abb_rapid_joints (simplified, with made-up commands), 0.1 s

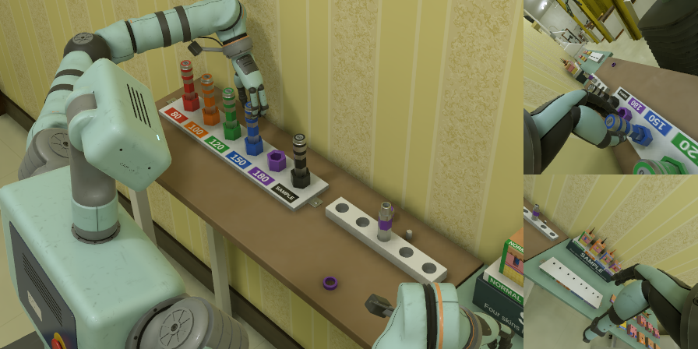R joints 129 134 -83 118 139 -107 47, 318 -471 329, 0 0 -100, 100 0 0, 81, tips 13 -10 103, 18 89 104, 3 90 105. L joints 73 75 -58 73 158 -99 -47, 529 339 125, -1 0 -100, -1 100 0, 27, tips 13 -19 105, 20 -58 106, 6 -59 106. Torso joints 224. Base. Camera -212 -875 1237, 39 63 -67, 82 -57 -5
T_ROB_R: MoveAbsJ [128.7,134.3,-83.2,117.7,139.0,-106.6,46.5], v10, fine, tool0;
T_ROB_R: g_MoveTo 80.6;
T_ROB_R: Set_thumb [12.6,-10.3,103.3];
T_ROB_R: Set_index [17.8,89.0,104.3];
T_ROB_R: Set_middle [3.4,89.6,105.3];
T_ROB_L: MoveAbsJ [72.7,75.2,-58.3,73.3,157.6,-98.9,-46.6], v10, fine, tool0;
T_ROB_L: g_MoveTo 27.1;
T_ROB_L: Set_thumb [12.7,-19.0,104.9];
T_ROB_L: Set_index [20.3,-58.4,105.9];
T_ROB_L: Set_middle [5.7,-59.0,105.8];
Set_torso [224.4];
Set_base [0.0,0.0,0.0];

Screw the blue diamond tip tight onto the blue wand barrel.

T_ROB_R: MoveAbsJ [128.8,134.4,-83.2,117.7,139.1,-106.6,46.5], v10, fine, tool0;
T_ROB_L: MoveAbsJ [68.7,83.1,-57.7,86.1,145.2,-76.4,-32.4], v600, fine, tool0;
T_ROB_L: g_MoveTo 33.2;
T_ROB_L: Set_thumb [12.7,-16.2,104.9];
T_ROB_L: Set_index [20.2,-62.1,105.8];
T_ROB_L: Set_middle [5.7,-62.6,105.8];
Set_base [0.1,-0.1,0.0];
